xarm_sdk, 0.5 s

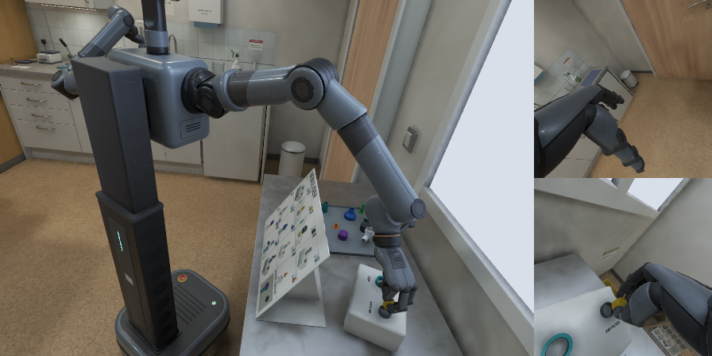R 76 -801 946, -1 0 -100, -66 -75 1, 15, tips 17 32 123, 25 63 124, 6 64 124, -13 42 57. L 343 493 1264, 0 0 -100, -100 0 0, 96, tips 17 13 122, 29 -106 123, 6 -107 125, -18 -107 121. Base. Camera -501 -783 1526, 72 47 -50, 59 -81 8
right.set_servo_cartesian([76.2, -801.5, 945.6, 179.6, 0.3, -41.7])
right.set_gripper_position(134)
right.move_thumb(16.8, 31.7, 123.3)
right.move_index(25.0, 62.8, 124.2)
right.move_middle(5.6, 63.8, 124.2)
right.move_ring(-13.5, 42.1, 57.1)
left.set_servo_cartesian([343.3, 493.5, 1263.6, 180.0, 0.0, -90.0])
left.set_gripper_position(850)
left.move_thumb(16.9, 12.7, 121.9)
left.move_index(29.1, -106.0, 123.5)
left.move_middle(5.6, -107.0, 124.6)
left.move_ring(-18.0, -107.0, 121.0)
base.move(0.0, 0.0, 0.0)

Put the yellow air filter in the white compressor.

right.set_servo_cartesian([82.6, -802.4, 925.9, 178.8, 0.7, -41.7])
right.set_gripper_position(1)
right.move_thumb(18.7, 58.8, 113.3)
right.move_index(23.9, 50.2, 120.2)
right.move_middle(5.6, 49.8, 118.2)
right.move_ring(-13.3, 41.8, 57.4)
left.set_servo_cartesian([343.4, 493.8, 1263.5, 180.0, 0.0, -90.0])
